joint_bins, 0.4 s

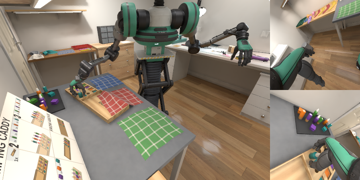R joints -30 19 40 115 -1 -94 77, 165 -576 48, -5 6 -100, -27 -96 -4, 44, tips 15 17 124, 24 76 126, 6 76 126, -10 41 65, -21 39 58. L joints -26 28 65 121 75 -97 -41, 240 503 221, 0 0 -100, -94 34 0, 96, tips 15 12 123, 21 -106 124, 4 -106 125, -13 -107 122, -28 -104 102. Torso joints 331. Base. Camera 940 -320 512, -84 14 -52, 18 98 -2

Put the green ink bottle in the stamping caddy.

125 132 131 134 133 121 128 116 128 128 128 128 128 128 128 128 128 128 128 128 128 128 128 128 128 128 128 128 128 128 255 128 128 128 128 128 128 128 128 128 128 128 128 128 128 128 128 128 128 128
